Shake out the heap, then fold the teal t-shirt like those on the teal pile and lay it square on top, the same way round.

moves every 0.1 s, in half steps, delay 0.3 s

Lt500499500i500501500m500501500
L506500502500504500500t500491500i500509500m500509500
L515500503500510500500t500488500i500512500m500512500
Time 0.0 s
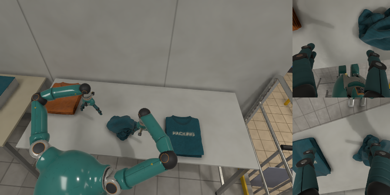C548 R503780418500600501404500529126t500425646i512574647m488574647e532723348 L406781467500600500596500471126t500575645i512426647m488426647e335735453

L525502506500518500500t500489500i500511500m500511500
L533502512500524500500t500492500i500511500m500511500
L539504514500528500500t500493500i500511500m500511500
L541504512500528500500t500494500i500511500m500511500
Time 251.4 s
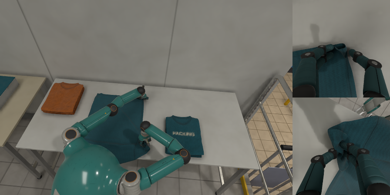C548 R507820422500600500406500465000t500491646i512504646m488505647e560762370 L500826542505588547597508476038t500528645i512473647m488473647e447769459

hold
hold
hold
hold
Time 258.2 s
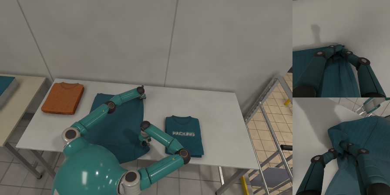C548 R507818422499600500406499467000t500491646i512504646m488505648e560760371 L498825543504588548597509476000t500505646i512496647m488492646e441763465

R485452507498516499500 L489472502501498496500
R478454506498512499500 L488476503498496496500
R470456503500510500500 L486480502498498496500
R463458503500510500500 L484482501500498497500
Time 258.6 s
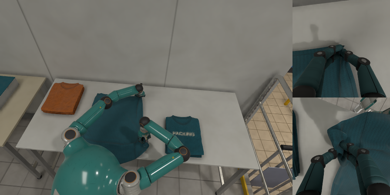C548 R505807424500600500403500477000t500491646i512504646m488505648e558755374 L495818543506587548597505478000t500505646i512496647m488492646e434756469

R459462502500510500500 L484482501500498497500
R458466504500510500500 L484486501498498496500
R458470504500510500500e472472529 L482488501498498496500
R455472504500510500500 L482488501500498497500
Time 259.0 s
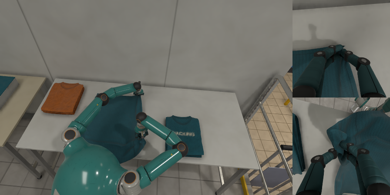C548 R498798425500600500401500485000t500491646i512504646m488505648e554750379 L492813544507588548598503480000t500505646i512496647m488492646e429751471

R453474503500510500500 L480488503500498497500
R450478504500510500500 L479490502500496497500
R448482504500510500500 L479490502501498496500
R448490504500510500500 L479494502499498494500
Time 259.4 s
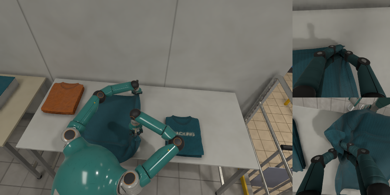C548 R488791426500600500400500493000t500491646i512504646m488505648e548744385 L488811544509588547598500482000t500505646i512496647m488492646e423748473

R449496505500510500500 L479498502
R448498504502510501500 L479498502500498497500
R448498504502510501500 L479498502500498497500
R456498505500508500500 L482498501500498497500
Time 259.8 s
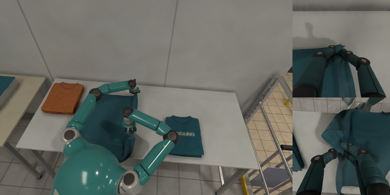C548 R478788426500600499400500499000t500491646i512504646m488505648e542742391 L484809544511587547599497483000t500505646i512496647m488492646e418746475

R468500504500506500500e475488514 L486500502
R484500501 L492500501498498499500
R496500499
L500498500500500500500
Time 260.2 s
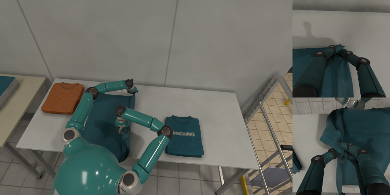C548 R467787427500600500400500507000t500491646i512503646m488505648e534740397 L480809545512587547599495485000t500505646i512496647m488492646e413744476

L500502500
hold
hold
hold
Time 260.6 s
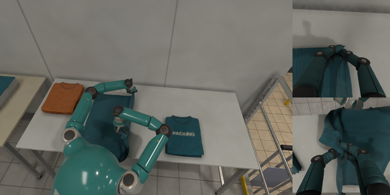C548 R465788427500600500400500508000t500491646i512503646m488505648e532739398 L479809545512588547599495485000t500505646i512496647m488492646e411744477

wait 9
R487502501501510498500 L494500501
R473504500501518498500 L489500502501498498500
R461508499500526500500 L483502503500498497500
R453514500500534500500 L480506500500498497500
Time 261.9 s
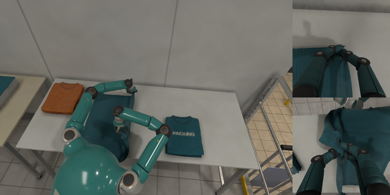C548 R464788427500600500400500509000t500491646i512503646m488505648e531739398 L479809545512588547599495485000t500505646i512496647m488492646e411744477

R452520502501536498500 L480510500500498497500
R452526502503536500500 L479510502500498497500
R453528500502536501500 L479510502498498496500
R454532501502536501500 L480512503499498494500
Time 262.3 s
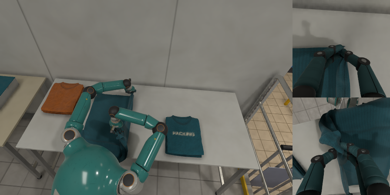C548 R455790428501600500405501530000t500491646i512503646m488505648e523738403 L475810545513587547599493487000t500505646i512496647m488492646e406743477

R454538501502534501500 L482516501499498494500
R457544501500534500500e464508516 L482518501498496496500
R466542500500530500500 L484516501
R476532500502520501500 L489514502500498497500
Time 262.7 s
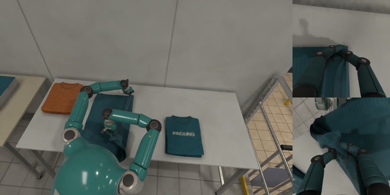C548 R446796428501600500415500552000t500491646i512503646m488505648e517739406 L471812545514587547599490488000t500505646i512496647m488492646e403744478

R487518501502510501500
hold
R500500500
R500500500500500500500
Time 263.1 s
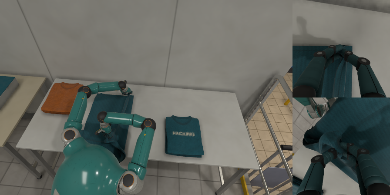C548 R438805428500600500428500570000t500491646i512503646m488505648e509741409 L467816546516587546599487490000t500505646i512496647m488492646e399745479

L500500500
hold
hold
hold
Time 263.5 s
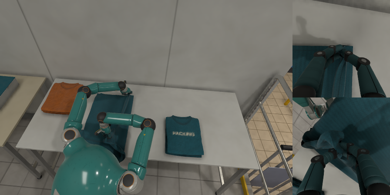C548 R438805428500600500429500570000t500491646i512503646m488505648e509741409 L468816546516587546599487490000t500505646i512496647m488492646e399745479

hold
hold
hold
hold
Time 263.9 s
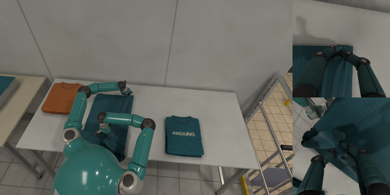C548 R438805428500600500429500570000t500491646i512503646m488505648e509741409 L468816546516587546599487490000t500505646i512496647m488492646e399745479

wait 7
R497508498 L497502500
R492518497500498500500 L494506501
R487526498500494500500 L492512501500498497500
R487532498499492502500 L494514501
R490536497499492502500 L494516501500498497500e502502501
R491536499500492500500 L497518500
R491536499500488500500 L498518499500498497500
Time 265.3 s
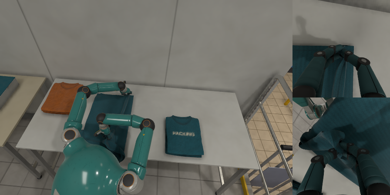C548 R436809428500600500427500568000t500491646i512503646m488505648e508745410 L466817546516587546599486491000t500505646i512496647m488492646e398746479

R494536498500486500500 L500518500500498497500
R496532499500486500500 L500518500500498497500
R497522500500490500500 L502512501
R498512499500494500500 L500506500
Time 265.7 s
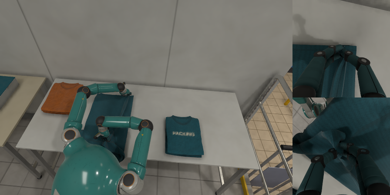C548 R434817427500600500422500562000t500491646i512503646m488505648e506750412 L466821546517587546598484492000t500505646i512496647m488492646e398747479

hold
hold
hold
hold
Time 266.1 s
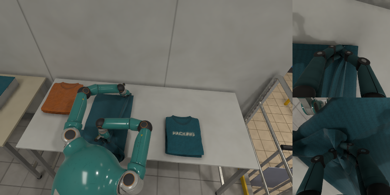C548 R433822427500600500418500557000t500491646i512503646m488505648e505752412 L466823546518587546598483493000t500505646i512496647m488492646e398747479

hold
R493500500500496500500
R487502501500492500500e486494502
R484502501500492500500
R484500501500492500500
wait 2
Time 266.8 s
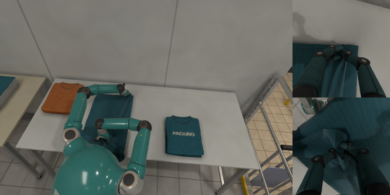C548 R431822427500600500416500554000t500491646i512503646m488505648e503751413 L466824546518587546598484493000t500505646i512496647m488492646e398747479

hold
hold
R500502500t500530481i500480488m500476486 Lt500472482i500524486m500521489
Rt500515490i500494495m500490493 Lt500488491i500510493m500508495
Rt500493498i500513500m500511498 Lt500510498i500489498m500491499
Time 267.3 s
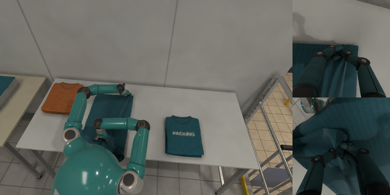C548 R430822427500600500414500551000t500491646i512503646m488505648e502751413 L466823546518587546598484493000t500505646i512496647m488492646e398747479

Rt500482500i500522501m500520499 Lt500521500i500479499m500482500
Rt500479501i500523502m500522500 Lt500524501i500477500m500480501
Rt500485501i500515501m500516501 Lt500517501m500486501
Rt500495500i500505500m500506500 Lt500506501i500494501m500495501
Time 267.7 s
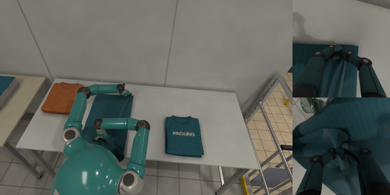C548 R430822427500600500414500551009t500486644i512513646m488512646e502751413 L466823546518587546598484493008t500513644i512488645m488486645e398747479

hold
Lt500498500
Li500501500m500501500
hold
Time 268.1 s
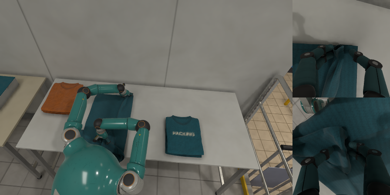C548 R430822427500600500414500551038t500472646i512527647m488527646e502751413 L466824546518587546598484493038t500529646i512473646m488473647e398747479

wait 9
R500488500 L500496500
R500476500 L500492500
R498468499 L500486500
R498462499500498500500 L500484500
R504462498500492500500 L501484498
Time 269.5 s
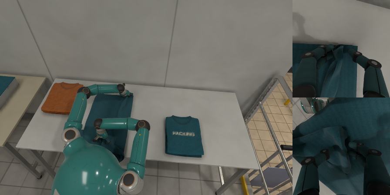C548 R430820427500600500414500551037t500472646i512526647m488527646e502750413 L466823546518587546598484493036t500527645i512474647m488474647e398747479

R511464495500486500500 L500484497
R520466492500480500500 L500484497
R527468490500480500500 L500484497
R528476488500484500500 L501486496
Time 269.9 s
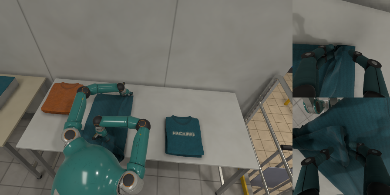C548 R430813427500600500413500549037t500473646i512526647m488527646e503747412 L466820546518587546598483493036t500527645i512474647m488474647e397746479

R523484489500488500500 L501490496
R512492494 L500496497
R504498498498498499500
R500500500
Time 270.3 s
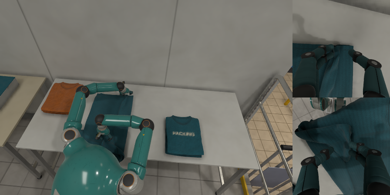C548 R436806425500600501407499535037t500473646i512526647m488527646e510744410 L466816545518587546598483493036t500527645i512474647m488474647e396744479

hold
hold
hold
hold
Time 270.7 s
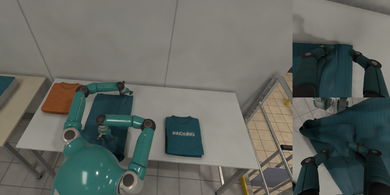C548 R437806424500600500406500534037t500473646i512526647m488527646e510744410 L466816545518587546598483493036t500527645i512474647m488474647e396744479

hold
R488506496t500497500i500503500m500502500
R477514491500498500500
R468524489500496500500t500498500i500502500m500502500
R467532488500496500500e469510509
R474538488500496500500e475510507
R481538491e485520507
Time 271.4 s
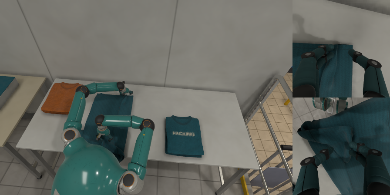C548 R434807423500600500406500533040t500471646i512528647m488528646e508744410 L466816545518587546598484493036t500527645i512474647m488474647e396744479

R489544495500498503500e491524506
R495546496e496526505
R498538499
R498532499
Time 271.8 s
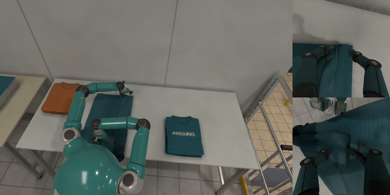C548 R428815421500600500405500531042t500470646i512529647m488529646e502747412 L466816545518587547598483493036t500527645i512474647m488474647e396743479

R500516500
R500504500
hold
hold
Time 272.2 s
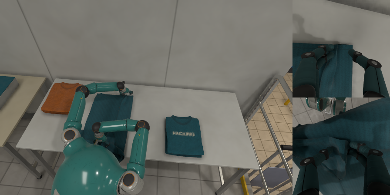C548 R428824420499600500405499530042t500470646i512529647m488529646e501752413 L466816545518587546598483493036t500527645i512474647m488474647e396744479

Rt500504500i500495500m500496500
Rt500505500m500495500
Rt500505500i500495500
Rt500505500i500495500m500495500
Rt500505500i500495500m500495500
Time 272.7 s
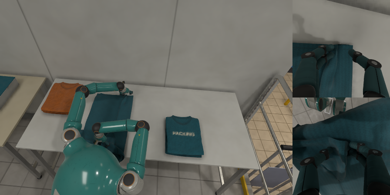C548 R428824420499600500405499530036t500473646i512526647m488526646e501753413 L466816545518587546598483493036t500527645i512474647m488474647e396744479

Rt500505500i500495500
Rt500505500i500495500m500495500
Rt500505500i500495500m500495500
Rt500505500i500495500
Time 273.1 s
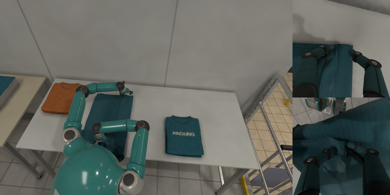C548 R428824420499600500405499530026t500478645i512521647m488521646e501753413 L466816545518587546598484493036t500527645i512474647m488474647e396744479

Rt500505500i500494500m500495500
Rt500505500i500494500m500495500
Rt500505500i500494500m500495500
Rt500505500i500494500m500495500
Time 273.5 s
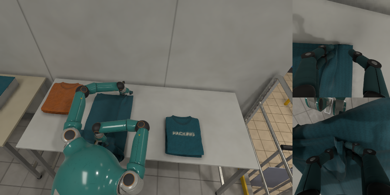C548 R428824420499600500405499530014t500485646i512515647m488516646e501753413 L466816545518587546598483493036t500527645i512474647m488474647e396744479

Rt500505500i500494500m500495500
Rt500505500i500494500m500495500
Rt500505500i500494500m500495500
Rt500506499i500493499m500495500
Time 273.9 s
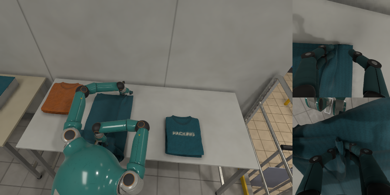C548 R428824420499600500405499530002t500490646i512508647m488510647e501753413 L466816545518587546598483493036t500527645i512474647m488474647e396744479

Rt500505499m500494500
Rt500502498m500493499
Rt500509496i500492496m500494497
Rt500521490i500483492m500486493
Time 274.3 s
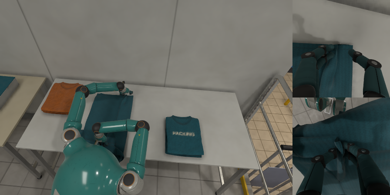C548 R428824420499600500405499530000t500491647i512506649m488507648e501753413 L466816545518587546598483493036t500527645i512474647m488474647e396744479

Rt500531482i500476486m500479487
Rt500533479i500473484m500476486
hold
hold
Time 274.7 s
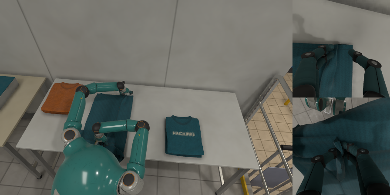C548 R428824420499600500405499530000t500493646i512505648m488505647e501753413 L466816545518587546598483493036t500527645i512474647m488474647e396744479

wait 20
R503492500501500506500
R506482499501500513500
R508474496502500521500
R508472496501500526500
R508472496502500528500
R507476497500500530500
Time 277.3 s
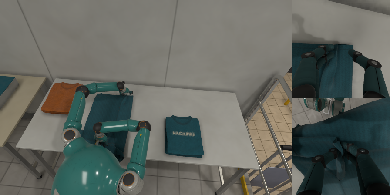C548 R428822420495600501405495530000t500493646i512505648m488505647e505753412 L466816545518587546598483493036t500527645i512474647m488474647e396744479

R507480497500500530500
R507484497502500528500
R505486496502500528500
R504486498502500528500
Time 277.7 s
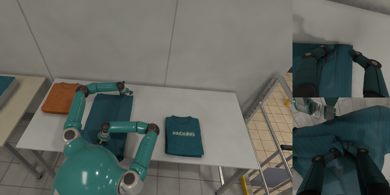C548 R430815420471596502409472530000t500493646i512505648m488505647e522758407 L466816545518587546598483493036t500527645i512474647m488474647e396744479

R506488499502500528500
R506490499502500528500
R504492498502500528500
R504494498502500528500
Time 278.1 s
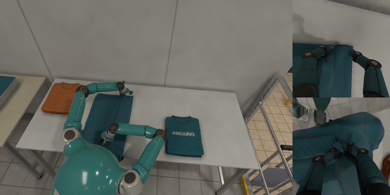C548 R431812419452587504417453529000t500493646i512505648m488505647e533765401 L466816545518587546598483493036t500527645i512474647m488474647e396744479

R504498498502500524500
R501500498501500518500
R500500500500500510500
hold
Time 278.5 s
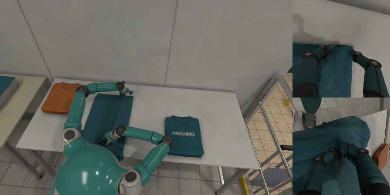C548 R432810419435575506429436529000t500493646i512505648m488505647e541775394 L466816545518587546598483493036t500527645i512474647m488474647e396744479

hold
hold
R493502500500500503500
R484506498501500506500
R478510496500500510500
